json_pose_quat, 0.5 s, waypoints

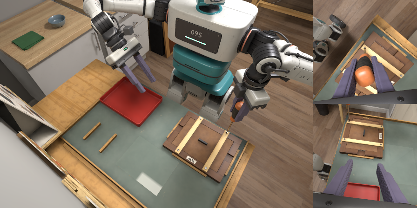R 419 -46 230, 0 67 -74, 100 0 0, 54. L 314 281 184, 0 0 -100, 69 72 0, 30. Base. Camera 800 295 798, -46 -37 -81, -59 80 -2
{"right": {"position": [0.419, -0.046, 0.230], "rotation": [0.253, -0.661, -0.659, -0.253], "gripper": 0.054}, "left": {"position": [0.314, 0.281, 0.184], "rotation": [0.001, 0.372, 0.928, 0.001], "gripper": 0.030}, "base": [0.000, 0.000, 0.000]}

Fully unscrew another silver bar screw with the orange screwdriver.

{"right": {"position": [0.420, -0.046, 0.230], "rotation": [0.253, -0.661, -0.660, -0.252]}, "left": {"position": [0.315, 0.283, 0.181], "rotation": [-0.003, -0.201, 0.980, -0.003], "gripper": 0.000}}
